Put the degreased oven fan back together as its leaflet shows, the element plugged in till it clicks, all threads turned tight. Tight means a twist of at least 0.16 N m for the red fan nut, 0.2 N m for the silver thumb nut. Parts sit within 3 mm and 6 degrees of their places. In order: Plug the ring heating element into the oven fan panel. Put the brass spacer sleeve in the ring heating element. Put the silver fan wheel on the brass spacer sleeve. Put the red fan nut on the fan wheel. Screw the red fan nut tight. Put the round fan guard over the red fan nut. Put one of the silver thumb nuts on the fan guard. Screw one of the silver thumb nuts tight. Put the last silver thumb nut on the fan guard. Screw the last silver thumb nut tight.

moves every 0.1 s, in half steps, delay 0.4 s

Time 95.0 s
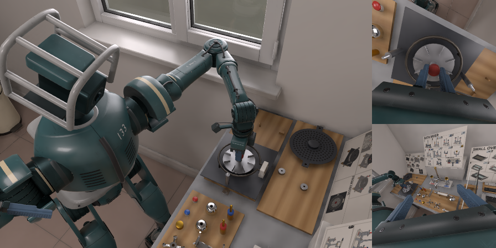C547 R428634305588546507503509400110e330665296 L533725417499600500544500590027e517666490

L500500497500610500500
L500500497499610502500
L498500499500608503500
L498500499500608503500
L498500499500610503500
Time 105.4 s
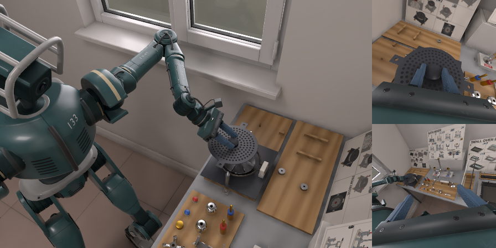C547 R389634317588546507503509400110e293665308 L527712423575560472465500406039e471666509

hold
hold
hold
hold
L503500497
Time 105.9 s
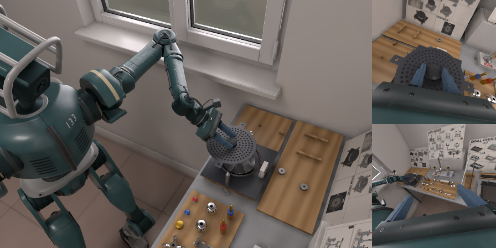C547 R389634317588546507503509400110e291665309 L527712423574561472465500406039e469666510

L508500494
L509500492
L508500494
L508500494
L508500494
L508500494
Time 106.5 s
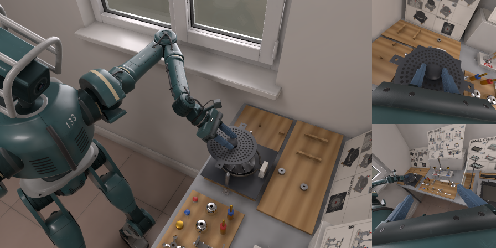C547 R389634317588546507503509400110e291665309 L528712422574561472465500406039e470666509

L508500494
L509500492
L509500492
L508500494
L508500494
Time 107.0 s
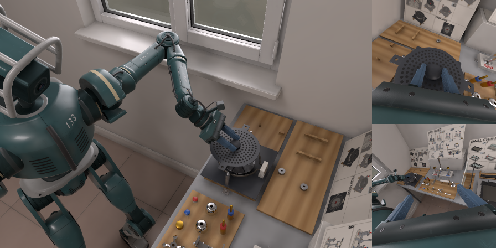C547 R389634317588546507503509400110e291665309 L530713420574561472465500406039e472667508

L507500492
L507502492
L508502494
L507504495
L503504497
